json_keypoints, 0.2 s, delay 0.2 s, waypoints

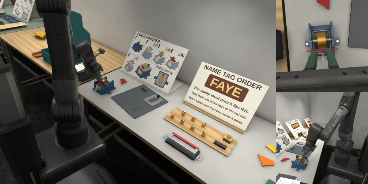R 332 224 95, 37 6 -93, 17 -99 0, 23. Camera -159 -689 714, 55 62 -57, 78 -62 7
{"arm": {"points": [287.5, 216.6, 206.2, 328.5, 245.1, 95.0, 335.7, 203.0, 95.1]}}

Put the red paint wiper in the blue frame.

{"arm": {"points": [289.0, 216.2, 202.1, 331.8, 233.7, 90.9, 335.2, 214.0, 90.9]}}
